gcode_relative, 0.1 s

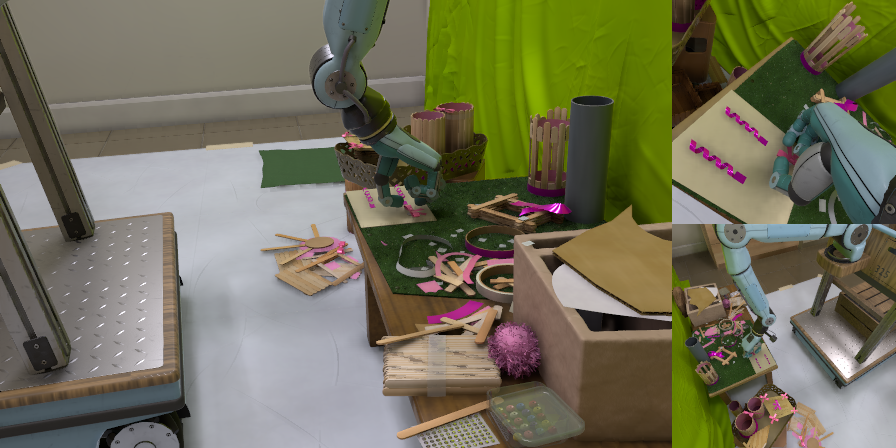R 732 -75 4, -5 0 -100, 100 4 -5, 7, tips 18 31 106, 18 63 108, 7 43 74, -10 40 66, -21 39 59. Camera 429 -1150 458, 16 91 -39, 98 -20 -5

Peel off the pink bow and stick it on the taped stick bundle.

G91 G1 X0.0 Y0.0 Z0.0 A0.0 B0.0 C0.0 S2.8
M100 (thumb) 0.0 3.1 -1.0
M100 (index) 1.0 -2.3 -1.0
M100 (middle) 0.0 0.0 -3.1
M100 (ring) 0.0 0.0 -3.1
M100 (little) -0.6 1.0 -1.2
